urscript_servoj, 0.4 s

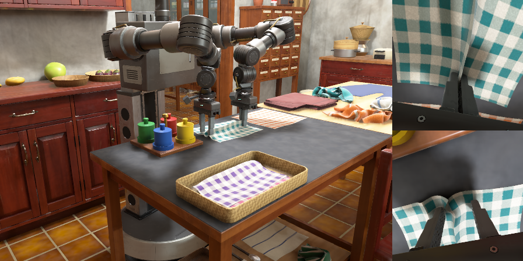R joints 98 3 -110 129 -70 -6 -45, 340 -64 18, 0 0 -100, -98 21 0, 42. L joints 98 16 -114 126 -68 -6 96, 388 128 13, 0 0 -100, -98 21 0, 2. Torso joints 641. Base. Camera 1131 -1051 418, -62 72 -30, 76 65 -1
servoj([1.7054, 0.0587, -1.9272, 2.2477, -1.2140, -0.1062, -0.7850]) # right
rq_move(158) # right
servoj([1.7190, 0.2753, -1.9872, 2.2059, -1.1858, -0.1035, 1.6720]) # left
rq_move(250) # left
set_torso([0.641])
set_base([0.000, 0.000, 0.0000])

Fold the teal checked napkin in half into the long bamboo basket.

servoj([1.7035, 0.0494, -1.9256, 2.2441, -1.2150, -0.1057, -0.7788]) # right
servoj([1.7143, 0.2764, -1.9895, 2.2027, -1.1837, -0.1074, 1.6673]) # left
rq_move(244) # left
set_base([0.000, 0.000, 0.0003])
